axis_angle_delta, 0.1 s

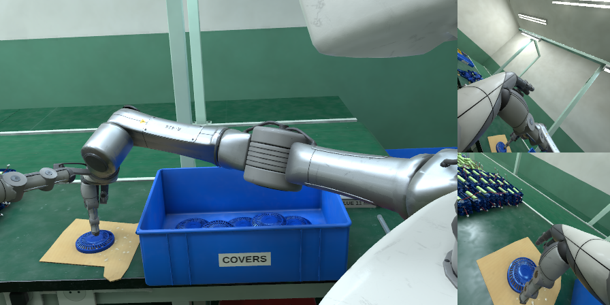R 894 -126 72, 10 15 -98, 91 -42 3, 73, tips 9 -10 133, 17 112 134, 7 47 80, -10 43 71. L 517 110 410, 38 -92 4, -87 -37 -33, 104, tips 9 10 133, 25 -112 135, 6 -113 135, -11 -113 131. Camera 3 274 596, 67 -63 -39, -70 -71 -5

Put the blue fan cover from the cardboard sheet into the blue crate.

right position: 0.3 0.4 -1.7; rotation: -0.65 0.67 0.36 2.8; gripper: 7.4; thumb: 0.0 0.0 0.0; middle: 0.0 0.0 0.1; ring: 0.0 0.0 0.0
left position: 0.0 0.0 0.0; rotation: 0.00 -0.77 -0.64 0.1
